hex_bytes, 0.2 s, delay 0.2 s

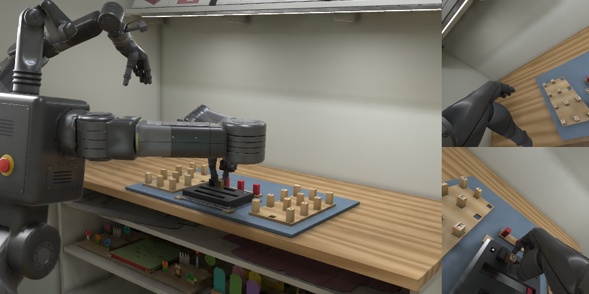R 8 401 1525, 1 100 2, 67 -2 75, 10, tips 14 28 124, 15 63 125, 7 45 63, -10 43 56, -22 41 51. L -266 121 1676, 0 100 0, -47 0 -88, 96, tips 15 12 123, 21 -106 124, 4 -106 125, -13 -107 122, -28 -104 102. Base. Camera 466, 0 19 98, 100 -2 0

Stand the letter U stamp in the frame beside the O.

9257967AC8157F27E7D6E8008008008008008007F37F282E8017FC82180B7F582E800800800800800800000800800800800800800800800800800800800800800800800800800
